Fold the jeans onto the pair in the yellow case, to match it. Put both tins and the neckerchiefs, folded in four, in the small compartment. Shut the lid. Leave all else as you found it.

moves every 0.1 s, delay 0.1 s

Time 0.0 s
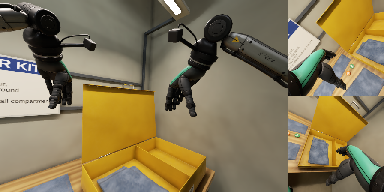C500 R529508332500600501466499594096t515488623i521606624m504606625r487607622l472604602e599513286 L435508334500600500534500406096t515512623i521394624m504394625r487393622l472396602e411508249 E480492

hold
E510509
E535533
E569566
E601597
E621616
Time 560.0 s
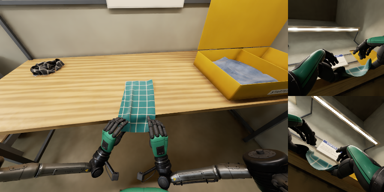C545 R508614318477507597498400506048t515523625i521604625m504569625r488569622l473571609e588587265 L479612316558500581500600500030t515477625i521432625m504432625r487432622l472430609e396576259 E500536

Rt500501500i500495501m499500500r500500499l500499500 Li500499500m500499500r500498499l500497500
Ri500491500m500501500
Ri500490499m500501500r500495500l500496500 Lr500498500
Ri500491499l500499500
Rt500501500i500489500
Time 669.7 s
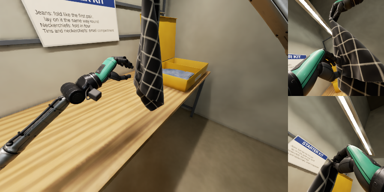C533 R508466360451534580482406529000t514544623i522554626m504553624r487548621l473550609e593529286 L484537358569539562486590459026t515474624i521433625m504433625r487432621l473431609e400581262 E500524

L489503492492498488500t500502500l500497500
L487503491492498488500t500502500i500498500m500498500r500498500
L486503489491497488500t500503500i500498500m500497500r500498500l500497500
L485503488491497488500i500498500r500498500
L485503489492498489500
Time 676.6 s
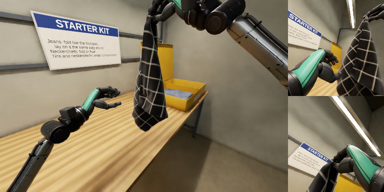C523 R508470360435530570481405523000t514544623i522554626m504553624r487548621l473550609e596533283 L472544351582525552526564428033t515477624i521429625m504429625r487428621l473427609e414603249 E500514

R501500501501492501500 L497500502494501493500r500501500
R501500501501493501500 L497501501494501493500i500501500
R501500501501493502500e502497498 L497501501493501493500
R501500502501493502500 L497501501493501494500
R501500502501494502500e495508505 L497500502493501494500
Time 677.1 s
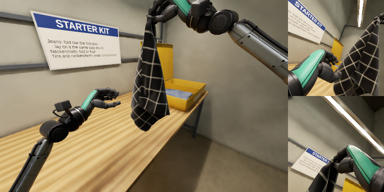C523 R508470361426527561480404519000t514545623i522554626m504553624r487548621l473550609e597532282 L471544352586520547532551420032t515477624i521430625m504429625r487429621l473427609e417604250 E500514

R500501502501493501500 L497501502493501493500
R501500502501493501500 L497501502493501493500
R500500502501493502500 L497500501494501493500
R500500501501493502500 L498500501494501493500l500501500
R501500501501493502500 L498501501493501493500m500501500
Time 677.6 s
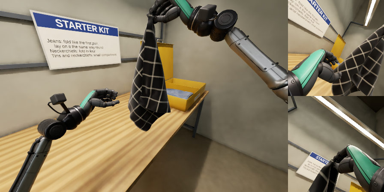C523 R508470361418524552481403514000t514544623i522554626m504553624r487548621l473550609e591540287 L470544353589515543536536414032t515477624i521430625m504429625r487429621l473427609e420605250 E500514

R501499501501493502500 L497501501493501493500
R500500502501493501500 L497501501493501493500
R500500502501493501500 L497501501493501493500
R500500502501493502500 L498500501493501493500i500501500
R500500501501493502500 L498500501493501494500
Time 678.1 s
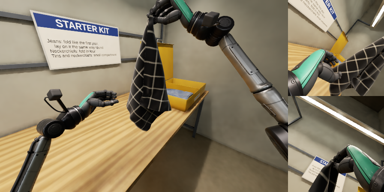C523 R508469362411521541481402510000t514544623i522554626m504553624r487548621l473550609e583544291 L468545353591508540538519409032t515477624i521430625m504430625r487429621l473428609e422605251 E500514

R501501502501493501500 L497501501494501494500
R501500502501493501500 L497501502494501493500r500501500
R500500502501493502500 L497501502493501493500t501495500i500502500m500501500
R500500501501493502500 L498501501493501494500t500499500i501500500
L499500500496500496500i500499500
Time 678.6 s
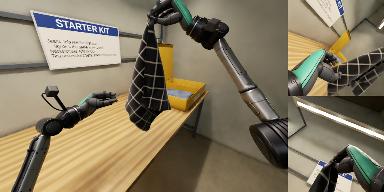C523 R508470362406518529483402506000t514544623i522554626m504553624r487548621l473550609e576544293 L467545354593501537537503407028t515474624i521432625m504431625r487430621l473428609e424606252 E500514

Li500499500
hold
Lm500499500
hold
hold
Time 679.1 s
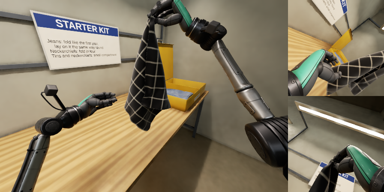C523 R508470362405517527483402505000t514544623i522554626m504553624r487548621l473550609e576544293 L467545354593500537537500407030t515476624i521431625m504431625r487430621l473428609e425606253 E500514

hold
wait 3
Le482493496
Le463486494
R499499499 Le457481494
Le459479495
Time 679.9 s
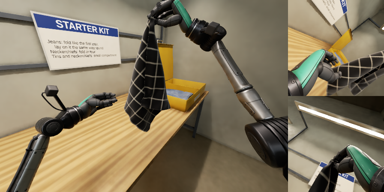C523 R508470362405517528483401505000t514544623i522554626m504553624r487548621l473550609e576544293 L467546354593500537537500407030t515476624i521431625m504430625r487430621l473428609e412601251 E500514

Le461476496
Le464474496
Le468473497
Le471472497
Le474472498
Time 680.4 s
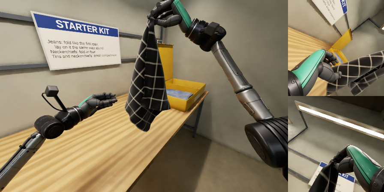C523 R508470362405517528483402505000t514544623i522554626m504553624r487548621l473550609e576544293 L467546354593500538538500407030t515476624i521431625m504430625r487430621l473428609e394588249 E500514

L499500500e480476498
Le490487499
hold
hold
hold
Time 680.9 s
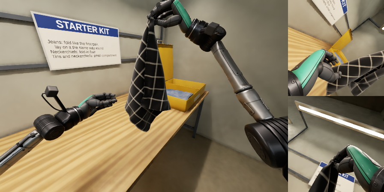C523 R508470363405517528483402505000t514544623i522554626m504553624r487548621l473550609e576544293 L467546355593500537537500407030t515476624i521431625m504430625r487430621l473428609e389581249 E500514

L506486495500499500500t500498500i500501500r500501500l500501500
L512474492500497500500t501493499i500503500m500501500l500502500
L515469491500496500500t500498500i500501500m500501500
L515469491500496500500t500494499i500503499m500502500r500501500l500502500
L515469492500496500500t500501500i500501500m500499500
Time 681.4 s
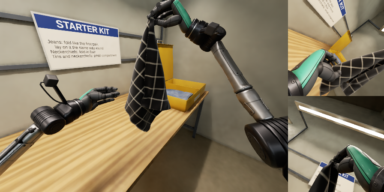C523 R508470363405517528483402505000t514544623i522554626m504553624r487548621l473550609e576544293 L472534351591500542542500409024t515471624i521433625m504431625r487431621l473430609e395584255 E500514

L515470493500496500500t500497500i500503500m500501500r500502500e513496523
L515471494500496500500t500503501i500500501m500502500l500501500
L516471494500496500500t500499500i499500500m500501500
L516472494500497500500t500502500i500499500m500502500
L516472495500498500500t500501500l500501500
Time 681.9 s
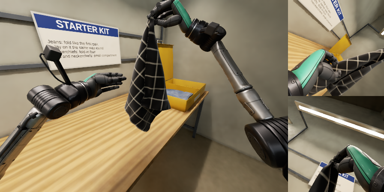C523 R508470362405517528483402505000t514544623i522554626m504553624r487548621l473550609e576544293 L480518348588500548548500412022t515471624i521434625m504433625r487433621l473431609e403581268 E500514

L516472496500498500500
L517472497500497500500m500499500r500501500
L517473497501497500500i500501500m500501500e517481523
L517473497501498500500
L517474498500498500500m500501500
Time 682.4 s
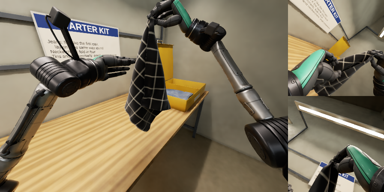C523 R508470362405517528483402505000t514544623i522554626m504553624r487548621l473550609e576544293 L489504347585500552552500415022t515472624i521434625m504434625r487434621l473432609e413572281 E500514

L516476499500497500500
L510485500
hold
L499499499
L499499499
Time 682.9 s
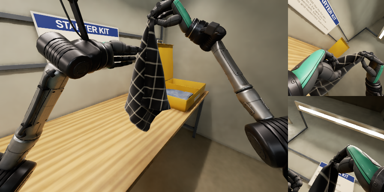C523 R508470362405517528483402505000t514544623i522554626m504553624r487548621l473550609e576544293 L494497346584500554554500416022t515472624i521435625m504435625r487434621l473432609e418567286 E500514

hold
L501500501
L507500505
L513500509
L515500510
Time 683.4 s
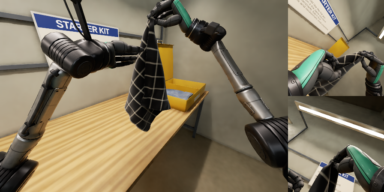C523 R508470362405517528483402505000t514544623i522554626m504553624r487548621l473550609e576544293 L496497349584500554554500416022t515472624i521435625m504435625r487434621l473432609e421566287 E500514

L515500509r500499500
L514499507e508494505
L513499506
L511500505
L511500504t500499500r500501500
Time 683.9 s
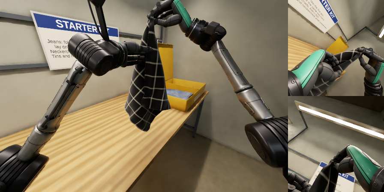C523 R508470362405517528483402505000t514544623i522554626m504553624r487548621l473550609e576544293 L504497353584500554554500416022t515472624i521435625m504435625r487433621l473432609e426564290 E500514

L511499503t500500501
L511499502t500500501
L510500501t500501500
L509500500t500500499
hold
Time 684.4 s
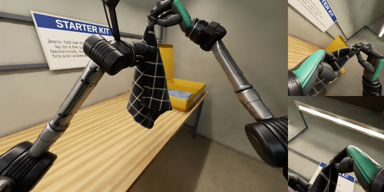C523 R508470362405517528483402505000t514544623i522554626m504553624r487548621l473550609e576544293 L509497354584500554554500416022t515472624i521435625m504435625r487434621l473432609e430563291 E500514

hold
hold
hold
hold
hold
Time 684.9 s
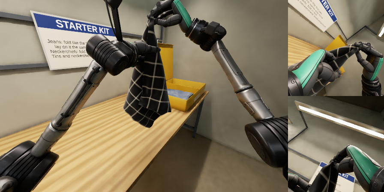C523 R508470362405517528483402505000t514544623i522554626m504553624r487548621l473550609e576544293 L509497354584500554554500416022t515472624i521435625m504435625r487434621l473432609e431563291 E500514

hold
hold
hold
hold
hold
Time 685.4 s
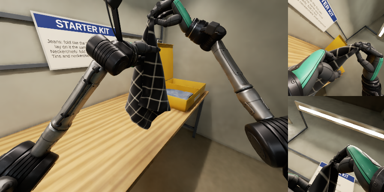C523 R508470362405517528483402505000t514544623i522554626m504553624r487548621l473550609e576544293 L509497354584500554554500416022t515472624i521435625m504435625r487434621l473432609e430563291 E500514

hold
hold
hold
hold
hold
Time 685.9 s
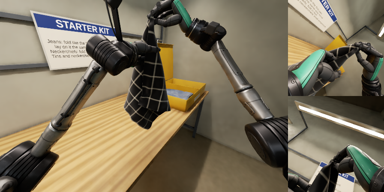C523 R508470362405517528483402505000t514544623i522554626m504553624r487548621l473550609e576544293 L509497354584500554554500416022t515472624i521435625m504435625r487434621l473432609e430563291 E500514

hold
hold
hold
hold
hold
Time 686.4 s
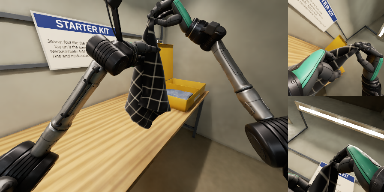C523 R508470362405517528483402505000t514544623i522554626m504553624r487548621l473550609e576544293 L509497354584500554554500416022t515472624i521435625m504435625r487434621l473432609e430563291 E500514

hold
hold
hold
hold
hold
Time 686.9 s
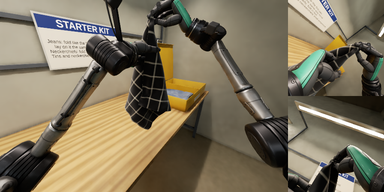C523 R508470362405517528483402505000t514544623i522554626m504553624r487548621l473550609e576544293 L509497354584500554554500416022t515472624i521435625m504435625r487434621l473432609e430563291 E500514

hold
hold
hold
hold
hold
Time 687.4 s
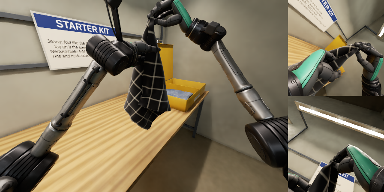C523 R508470362405517528483402505000t514544623i522554626m504553624r487548621l473550609e576544293 L509497354584500554554500416022t515472624i521435625m504435625r487434621l473432609e430563291 E500514

hold
hold
hold
hold
hold
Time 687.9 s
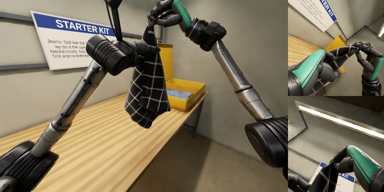C523 R508470362405517528483402505000t514544623i522554626m504553624r487548621l473550609e576544293 L509497354584500554554500416022t515472624i521435625m504435625r487434621l473432609e430563291 E500514

hold
hold
L500507500t500501500r500501500l500502500
L499514501t500496500i500502500m500501500r500505500l500506500
L499517501t500499500i500501500r500501500l500501500
L499517500t500497500i500502500r500504500l500504500e493510494
